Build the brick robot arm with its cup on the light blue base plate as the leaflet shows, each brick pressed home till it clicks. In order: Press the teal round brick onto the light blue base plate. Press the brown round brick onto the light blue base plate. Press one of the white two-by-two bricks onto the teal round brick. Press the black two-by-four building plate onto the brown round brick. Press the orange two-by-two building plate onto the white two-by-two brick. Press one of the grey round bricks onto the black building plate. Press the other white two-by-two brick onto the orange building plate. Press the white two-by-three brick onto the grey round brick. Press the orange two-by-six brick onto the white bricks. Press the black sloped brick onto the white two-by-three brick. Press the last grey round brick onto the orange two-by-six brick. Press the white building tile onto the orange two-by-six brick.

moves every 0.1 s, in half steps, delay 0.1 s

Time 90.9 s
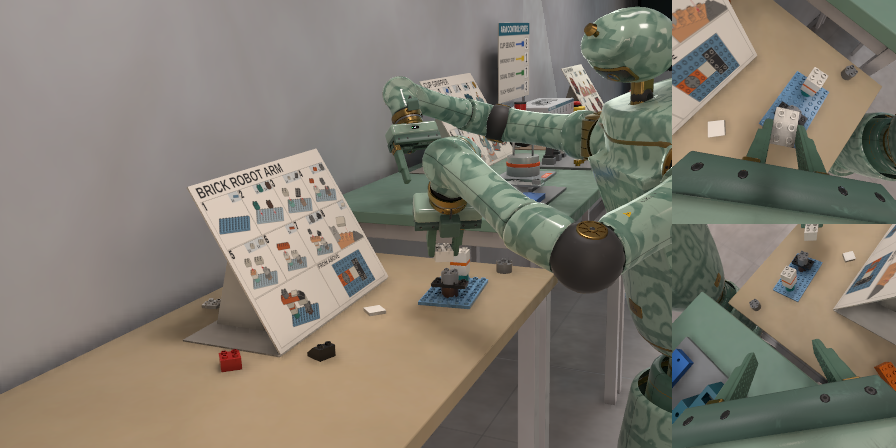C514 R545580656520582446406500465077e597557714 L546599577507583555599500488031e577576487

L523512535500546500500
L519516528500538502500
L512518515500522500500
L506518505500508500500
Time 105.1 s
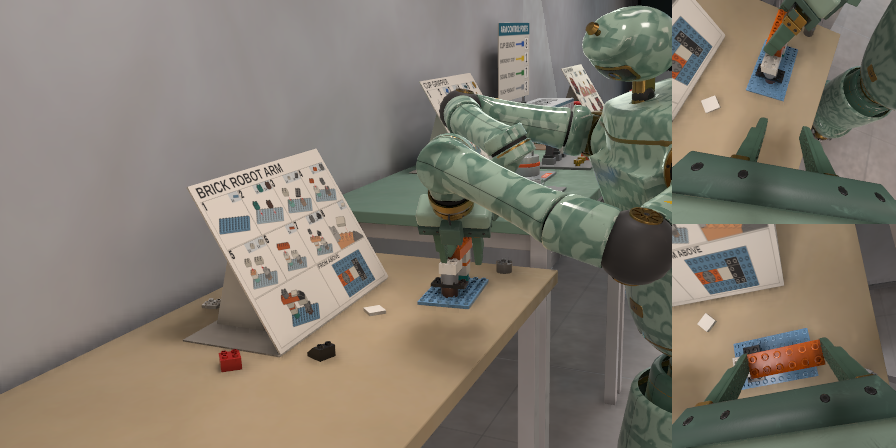C514 R552602598456588519539500592094e565544660 L548596549519582554594500466045e589570472

R500500500
hold
R502494500 L498500498
R502476500 L483502492500498500500
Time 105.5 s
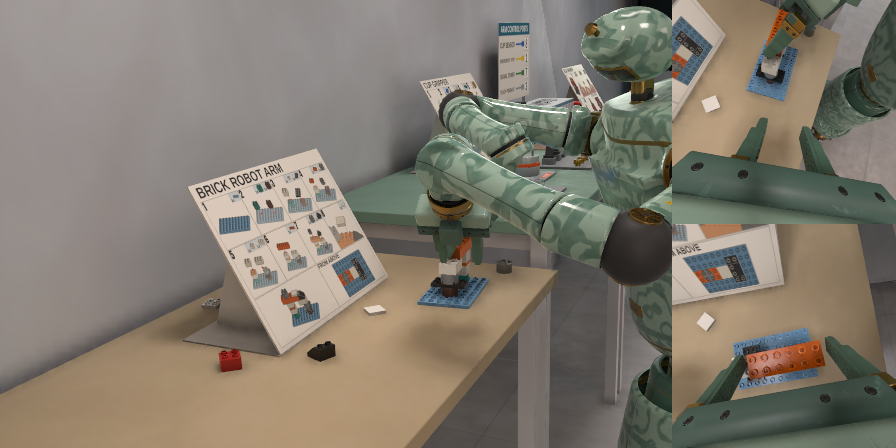C514 R552603598457588518538500593109e565544660 L548595549519582554594500466045e589570472

R500452502500498500500 L464504482500494500500
R497428512502488502500 L437508471498486500500
R494418523502476504500 L416510461498478502509
R492428537502464504500 L402512456496466502500
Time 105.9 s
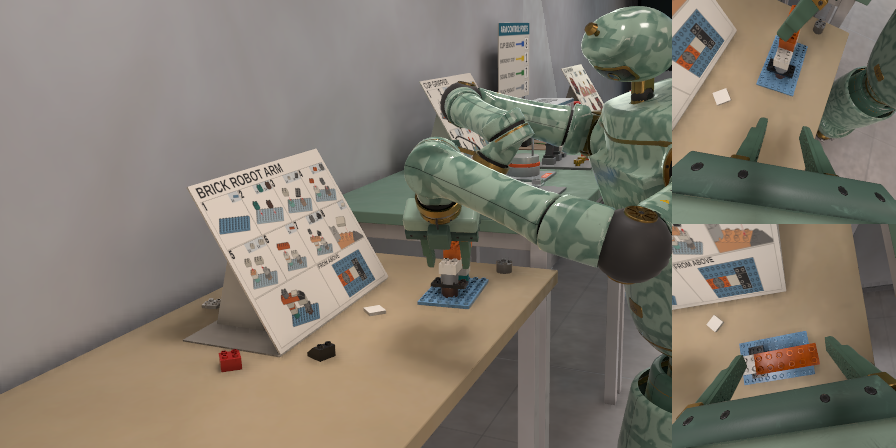C514 R551591600455588515532500595109e569535665 L538597545516582555596500472046e587569474

R489448545502456504500 L394512453494454501500
R489464547502452504500 L396512453494448501500
R489474547500452504500 L404514456494448501500
R489480549499452506500 L410516456494446501500
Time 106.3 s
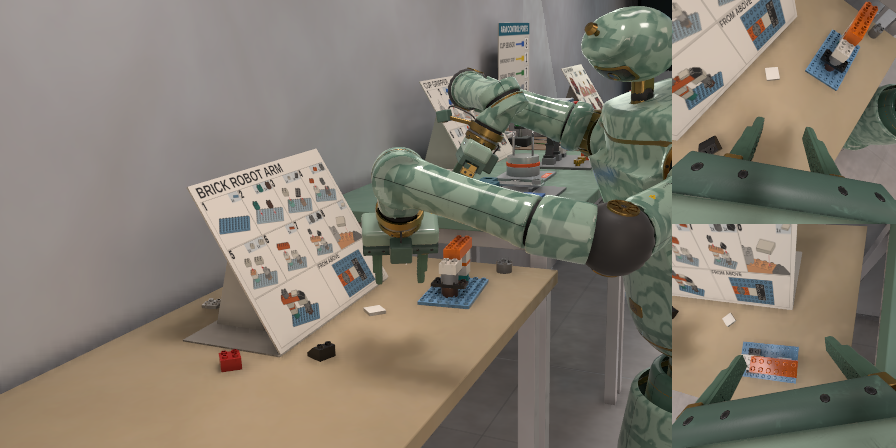C514 R549581609450586500500500600109e576535684 L517600535499584554600499504054e583568478

R488488553499452506500 L416516461494446501500
R488492553500452504500 L422520462494446499500
R488494557500452504500 L427524464496446500500
R490496559498454504500 L437534467496452500500
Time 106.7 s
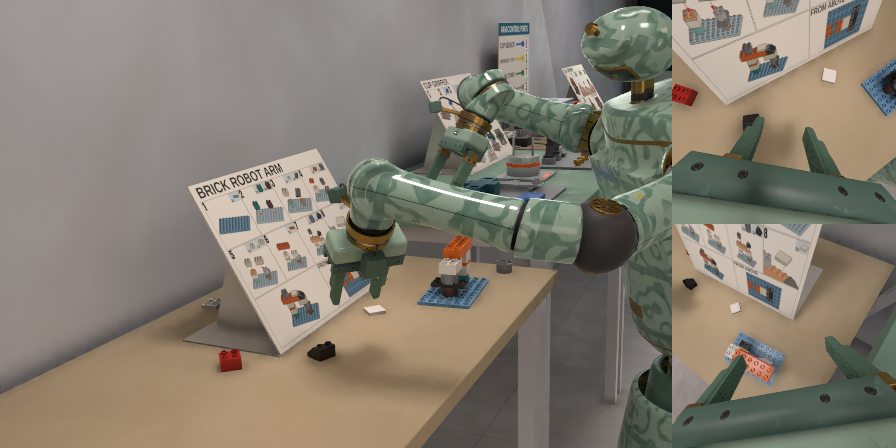C514 R546579620450585482465500594109e588542704 L500604527481587545591499541054e579568482

R489500565498454504500 L449542473496460500500
R489502571498456504500 L469540485496474500500
R486504575498460504500 L486532495
R489504563498472504500 L498516500
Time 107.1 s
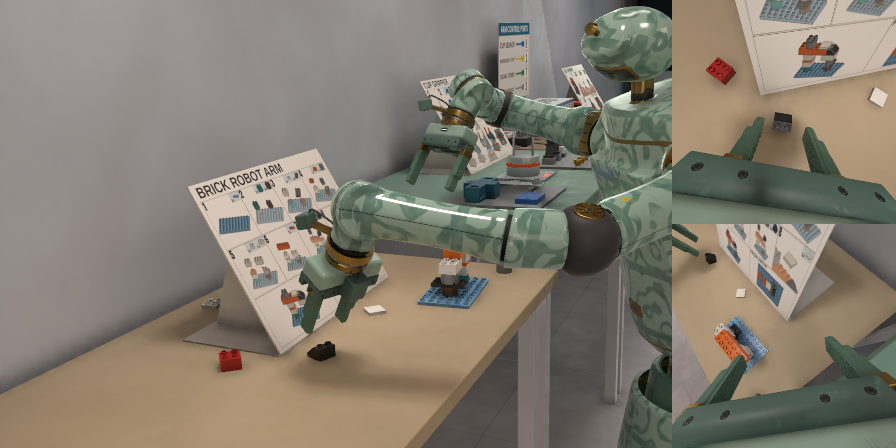C514 R543579635457583464437500577109e603551717 L491613522472588537579500561054e577571486

R493504548500486502500 L500506498
R498502524500494500500
R499500508
hold
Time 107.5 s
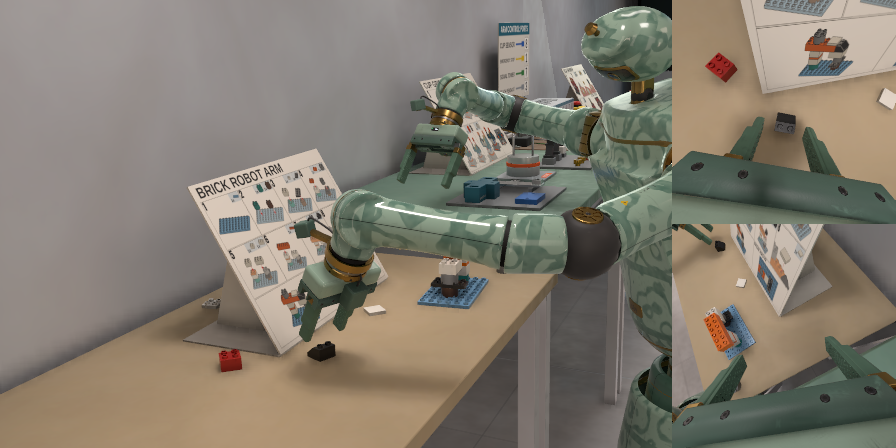C514 R541579643460582459429500570109e608553720 L491614522471588537579500561054e577572486

hold
L499498508500498500500
L497500514
L494512517502498500500
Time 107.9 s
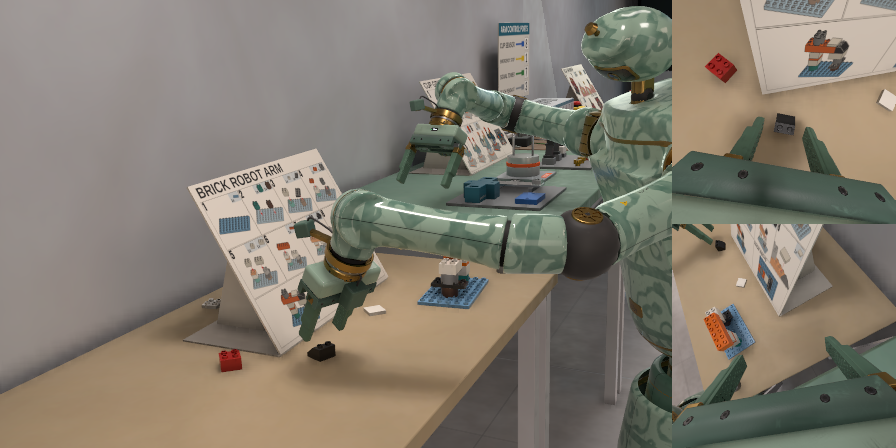C514 R541579643460582459429500570109e608553720 L490614524471588537578500562054e577572487

L495526514502498500500
L497532510
L500528504
L502520500
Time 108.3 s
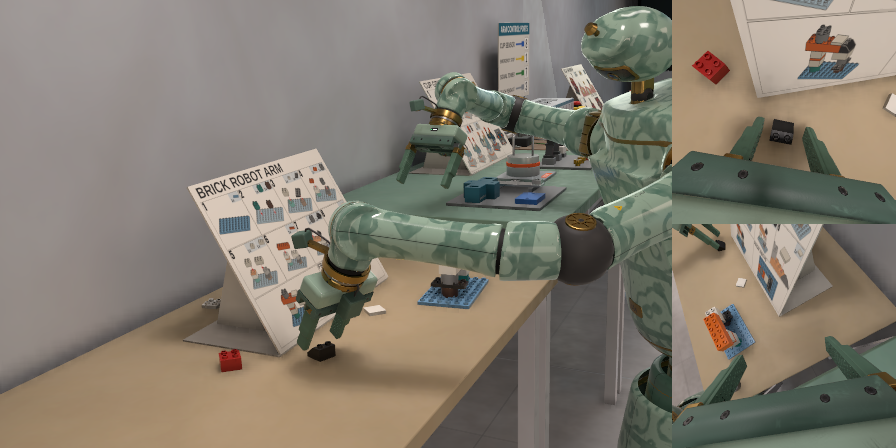C514 R541579643460582459429500570109e608553720 L489620526471588537578500563054e576575488

L502512498
hold
hold
L500498500500500500475
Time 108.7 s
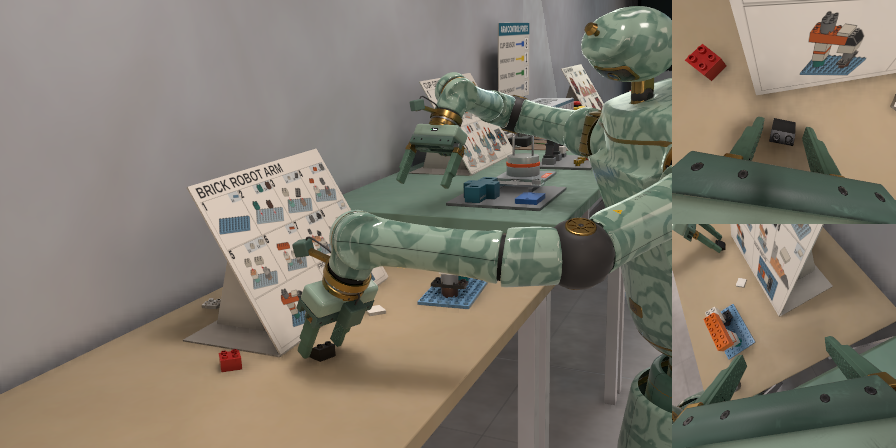C514 R541579643460582459429500570109e608553720 L490622526470588537578500563054e577576488

hold
hold
L502500500500500500497
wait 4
L502476500
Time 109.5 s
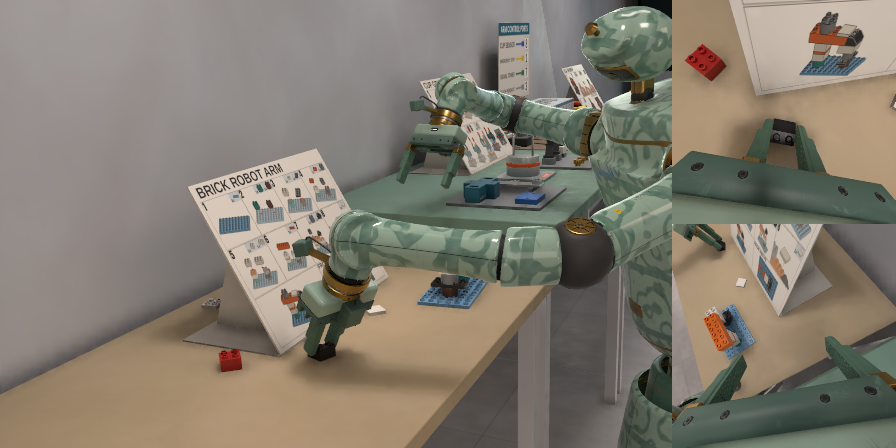C514 R541579643460582459429500570109e608553720 L490622526471588537578500563031e577576488

L504452502500496500500
L513426513500486500500
L525418527500476500500
L533428534500468500500
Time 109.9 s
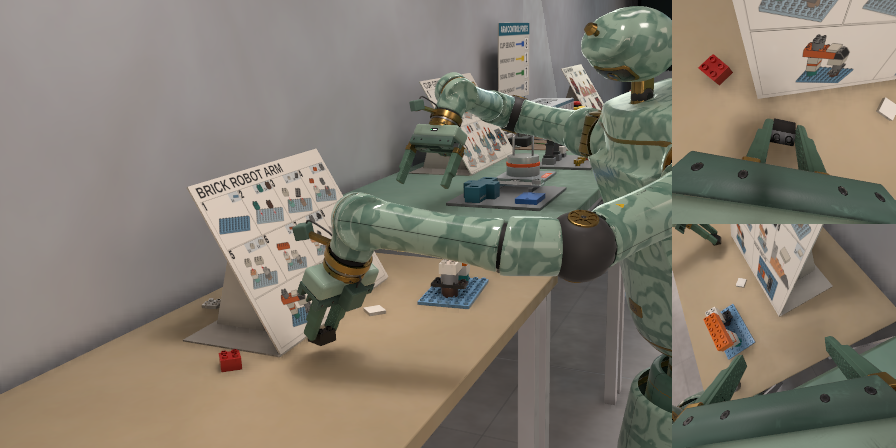C514 R541579643460582459429500570109e608553720 L491611527468588535573500568031e578571485

L536448536502464500500e510494483
L536460538502462500500
L536468538502462498500
L536472538500462498500
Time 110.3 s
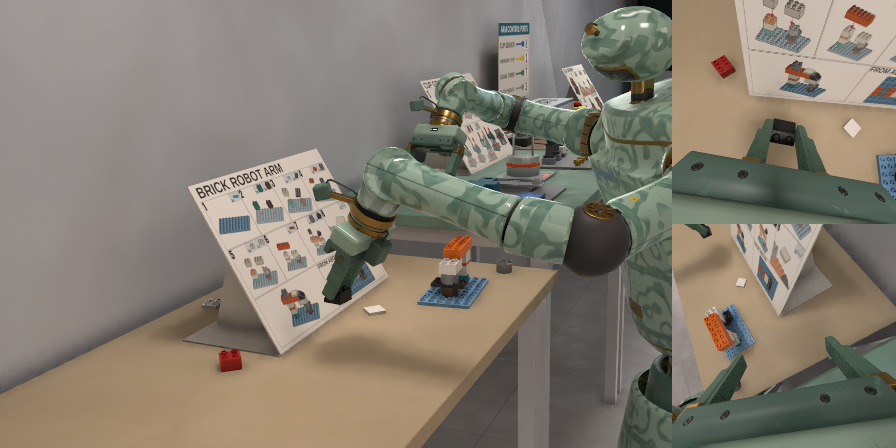C514 R541579643460582459429500570109e608553720 L498600535460588525553500585031e579569482

L538478538500462498500
L538482538502462500500
L536482536502462500500
L536484536500462498500
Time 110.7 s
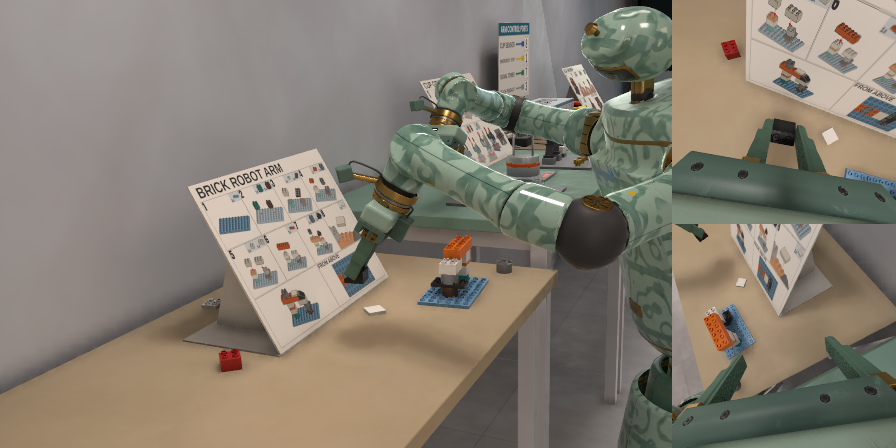C514 R541579643460582459429500570109e608553720 L506596543454588513527500596031e578567484

L538486538500462498500e481466524
L540488538502462498500e484452522
L538488536502464498500e485446525
L538490536500464498500e485444533
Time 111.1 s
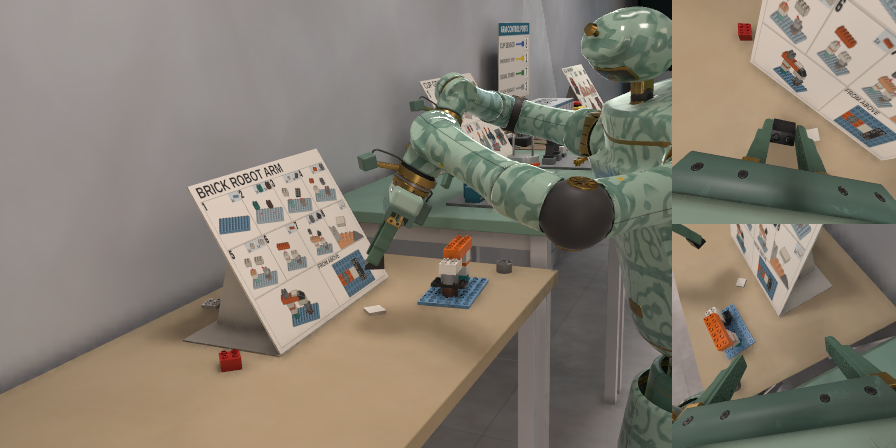C514 R541579643460582459429500570109e608553720 L513593550453588500499499600031e574558489

L540492538500462498500e484444541
L540494538500462498500e485444545
L540494536500462500500e485452551
L540494536500462500500e486456555
